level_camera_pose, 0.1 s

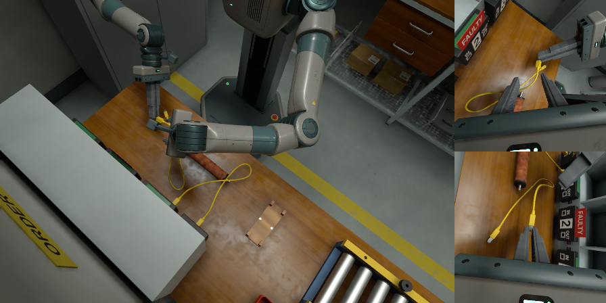R -209 878 526, -1 71 -70, -55 -59 -59, 7. L -141 814 428, -35 80 48, 14 -46 87, 52. Base. Camera 965, 5 91 40, 100 -6 0
R448719381499571430445441441007 L465704357465580548514454587052 B500500500

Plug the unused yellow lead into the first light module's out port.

R450717375506561421459429443000 L463705359462577551508447585052
